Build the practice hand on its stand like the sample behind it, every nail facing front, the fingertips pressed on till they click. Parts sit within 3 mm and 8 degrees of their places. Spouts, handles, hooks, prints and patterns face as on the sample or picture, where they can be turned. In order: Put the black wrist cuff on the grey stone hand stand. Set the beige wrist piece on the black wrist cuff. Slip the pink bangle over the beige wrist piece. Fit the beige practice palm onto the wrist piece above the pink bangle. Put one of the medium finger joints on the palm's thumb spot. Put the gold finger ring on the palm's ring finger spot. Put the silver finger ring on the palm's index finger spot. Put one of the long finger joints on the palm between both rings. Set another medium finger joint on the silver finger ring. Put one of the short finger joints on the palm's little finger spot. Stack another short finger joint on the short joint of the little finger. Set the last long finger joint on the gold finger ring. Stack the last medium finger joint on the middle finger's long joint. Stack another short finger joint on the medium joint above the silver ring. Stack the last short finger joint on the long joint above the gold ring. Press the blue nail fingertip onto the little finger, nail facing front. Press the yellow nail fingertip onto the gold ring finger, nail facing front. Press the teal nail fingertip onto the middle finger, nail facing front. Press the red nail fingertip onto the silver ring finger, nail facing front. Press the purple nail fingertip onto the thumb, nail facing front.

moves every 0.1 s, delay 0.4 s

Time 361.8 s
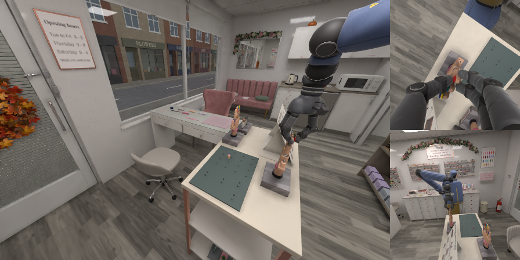C528 R603571368500600497401501511007t500484677i515515679m485512678e642464267

hold
hold
hold
R500499500501500502500t500506497i500492497m500496498
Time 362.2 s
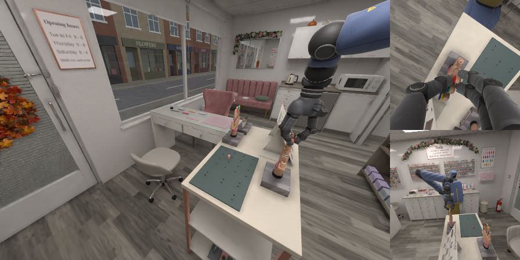C528 R603573367500600497401501511007t500484677i515515679m485512678e643464268

R501500500501500503500t500513494i500487495m500491496
R501501499t500521490i500481492m500485494
R499502500500500501500t500523489i500478491m500483493
R498503500i500478490
R499505500m500485494
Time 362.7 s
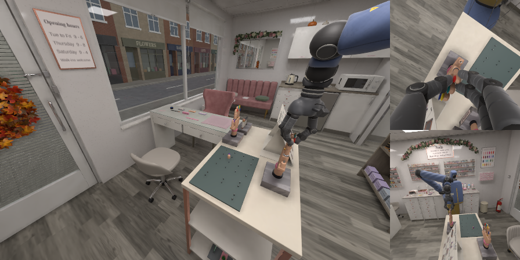C528 R604573368499600498401499511006t500485677i515515679m485511678e644465267

R499506499
R499508499t500521490
R499509499
R499510499
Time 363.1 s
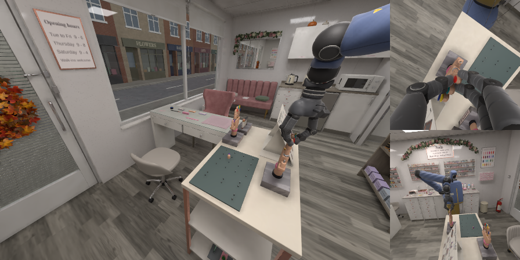C528 R604574368497600498401497511002t500487676i515515679m485509677e646466267

R499510499i500479491m500484493
R499510499
R500511499
hold
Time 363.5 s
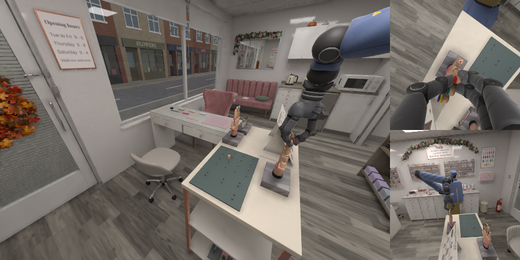C528 R604575368497600498401497511002t500487676i515515679m485509677e646467268

R500510499
hold
hold
R500510498499505499500
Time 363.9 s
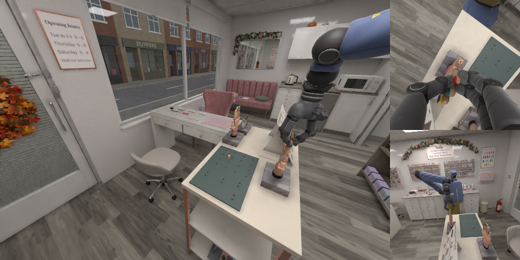C528 R604576368497600499401497511002t500487676i515514678m485509677e647468268

R500510498499509499500e503505502
R499510498499512500500e504506502
R499509498499511500500
R501504497499508499500
R501499496t500516492i500485494m500487495
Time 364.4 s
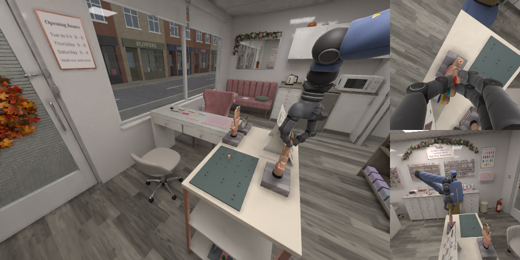C528 R604576368497600498401497515002t500487676i515514678m485510677e647468268

R501497496t500506498i500495498m500495498
R500496497500501500500t500499500i500501500m500500499
Rt500498500i500501500m500501500
Rt500497499i500502499m500502499
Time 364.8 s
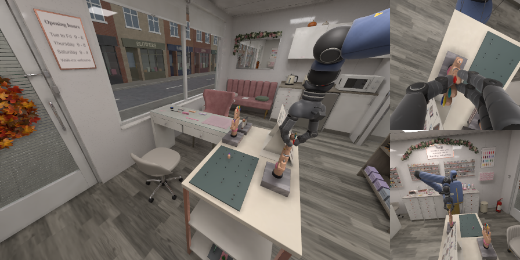C528 R604575368497600498403497526003t500487676i515514678m485511677e647468267

Rt500496499i500503499m500503499
Rt500491500i500508499m500510500
Ri500509500m500511501
Rt500495501i500505500m500511501
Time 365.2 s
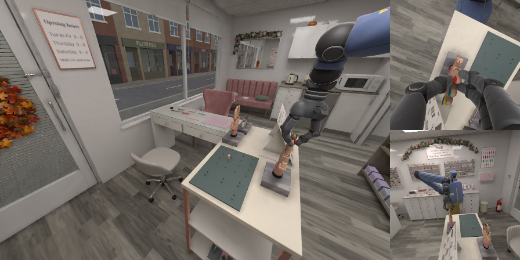C528 R605574367497600499404497526008t500484676i515516679m485513678e647468266

Ri500501500m500503500
Rm500499500
R498492499i500499500
R498480499i500499500
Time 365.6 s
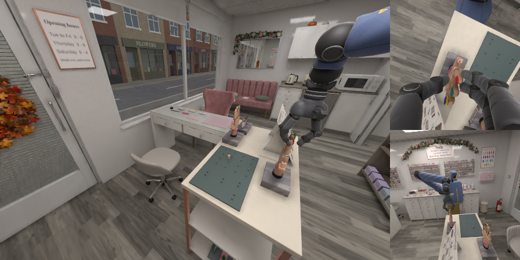C528 R604574367497600498404497527027t500476676i515525678m485524678e647468266

R497468501e489487496
R495462503e484483497
R488470510500495500500
R480487519500487500500
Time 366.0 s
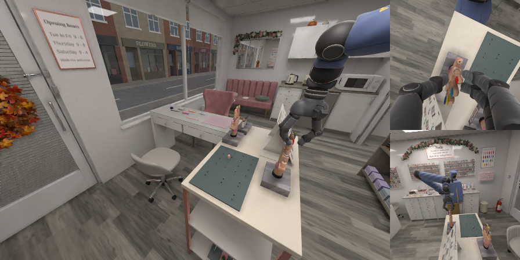C528 R604572367497600498404497527026t500475676i515524678m485524678e647468266

R475508525500478500500t500502500i500499500m500499500
R473521527500473500500t500509497i500493498m500493498
R473526527501470500500t500503499i500498499m500498499e480504533
R473527526501469500500t500510497i500492498m500492498e479505532
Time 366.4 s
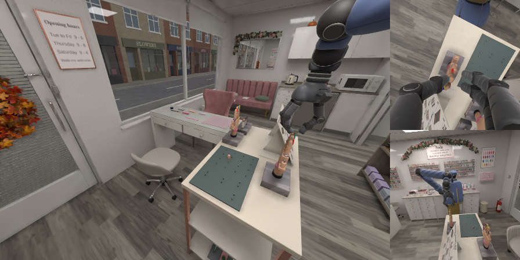C528 R601560370497600499402497522026t500475676i515524678m485524678e641461265

R472526525502469500500t500500501i500500501m500500501e486513534
R473528525502469500500t500506498i500495499m500496499e492521536
R474528526502470500500t500494503i500504502m500504502
R474529525501470500500t500494502i500503501
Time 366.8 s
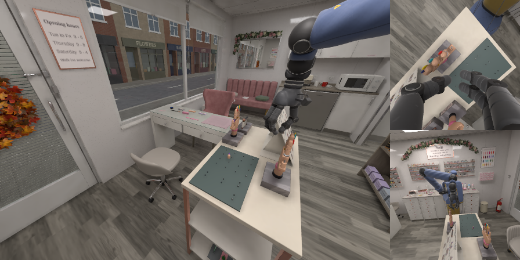C528 R591569381497600497402497483017t500481675i515520677m485520677e632461277

R473527525502470500500e486522534
R472528526502469501500e487524534
R474528526502469501500
R473528526502469500500
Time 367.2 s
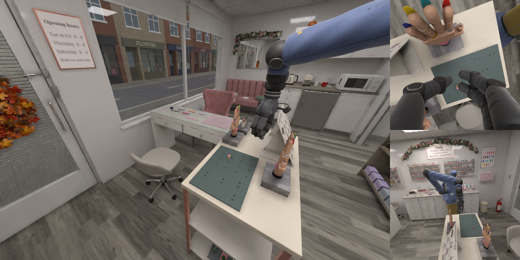C528 R580581392499600497419497442014t500482676i515518677m485519677e625467292

R472528525502469500500
R472528525502469500500e479524531
R474530524502470500500e481526530
R477533523502471500500e481525528
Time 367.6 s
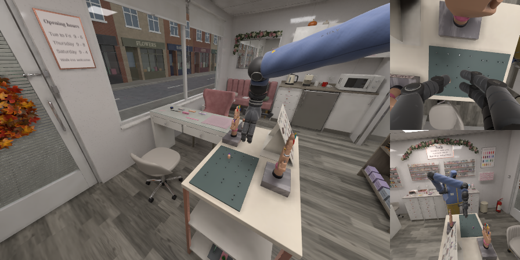C528 R570593403499600498452497412020t500478677i515521678m485521678e617474305

R481534519502478499500e489530526
R485537513502489500500e497535524
R492534507501497500500e501530518
R496524502
